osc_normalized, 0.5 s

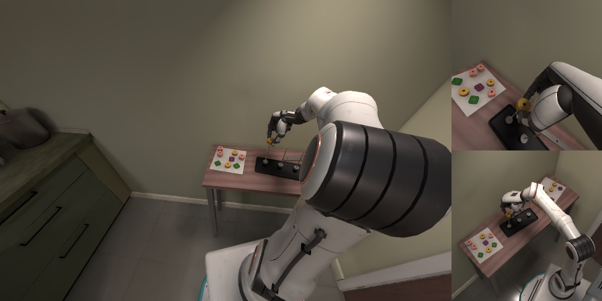R 548 -211 207, 1 18 -98, 100 -6 0, 16, tips 22 41 176, 22 94 178, 9 64 90, -15 60 80, -31 60 72. Base. Camera 22 138 683, 71 -15 -69, -21 -98 0

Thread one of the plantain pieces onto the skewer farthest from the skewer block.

[-0.009, 0.001, -0.127, 0.000, 0.000, 0.000, 0.99, 0.000, 0.000, 0.000, 0.000, 0.000, 0.000, 0.000, 0.000, 0.000, 0.000, 0.000, 0.000, 0.000, 0.000, 0.000, 0.000, 0.000, 0.000]
